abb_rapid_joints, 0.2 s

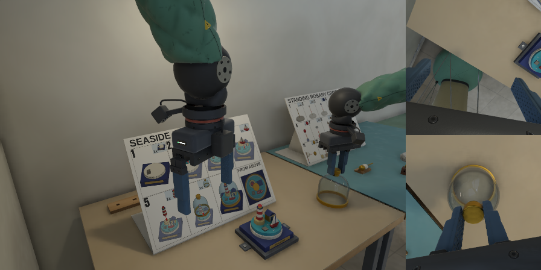R joints 96 102 -121 133 -110 72 -110, 407 -551 114, 0 0 -100, 59 80 0, 26. L joints 135 1 -140 128 -65 31 -89, 512 -48 248, 0 0 -100, 0 -100 0, 110. Torso joints 820. Camera 254 270 490, 60 -73 -32, -78 -63 -4
T_ROB_R: MoveAbsJ [95.6,102.3,-121.5,132.7,-109.9,71.9,-109.6], vmax, fine, tool0;
T_ROB_R: g_MoveTo 26.5;
T_ROB_L: MoveAbsJ [134.6,1.2,-140.1,128.1,-65.1,31.0,-88.7], vmax, fine, tool0;
T_ROB_L: g_MoveTo 110.0;
Set_torso [820.3];

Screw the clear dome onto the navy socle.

T_ROB_R: MoveAbsJ [95.9,101.7,-118.1,134.9,-107.6,75.2,-113.7], vmax, fine, tool0;
T_ROB_R: g_MoveTo 0.1;
